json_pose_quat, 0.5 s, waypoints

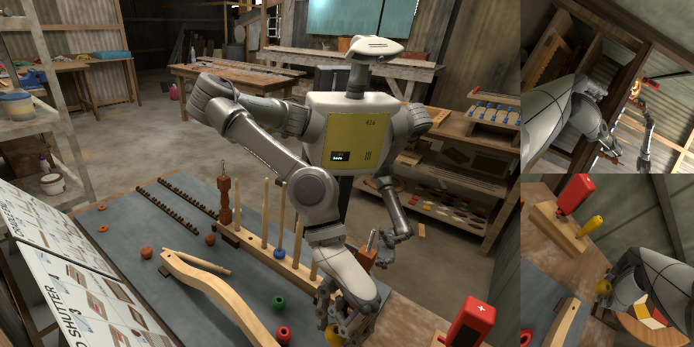R 766 -250 950, 24 -25 -94, 73 68 0, 16, tips 15 29 134, 16 73 135, 7 48 68, -11 46 60. L 260 138 634, 31 -56 77, -84 22 50, 104, tips 9 10 133, 25 -112 135, 6 -113 135, -11 -113 131. Base. Camera 1028 -398 1395, -87 6 -49, 6 100 2
{"right": {"position": [0.766, -0.250, 0.950], "rotation": [0.162, 0.394, 0.902, -0.069], "gripper": 0.016, "thumb": [0.015, 0.029, 0.134], "index": [0.016, 0.073, 0.135], "middle": [0.007, 0.048, 0.068], "ring": [-0.011, 0.046, 0.060]}, "left": {"position": [0.260, 0.138, 0.634], "rotation": [0.780, 0.340, -0.027, 0.525], "gripper": 0.104, "thumb": [0.009, 0.010, 0.133], "index": [0.025, -0.112, 0.135], "middle": [0.006, -0.113, 0.135], "ring": [-0.011, -0.113, 0.131]}, "base": [0.000, 0.000, 0.000]}

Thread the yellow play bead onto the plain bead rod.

{"right": {"position": [0.725, -0.182, 1.051], "rotation": [0.170, 0.220, 0.960, -0.041], "gripper": 0.001, "thumb": [0.015, 0.041, 0.131], "index": [0.018, 0.062, 0.132]}, "left": {"position": [0.259, 0.138, 0.635], "rotation": [0.780, 0.340, -0.026, 0.525]}}
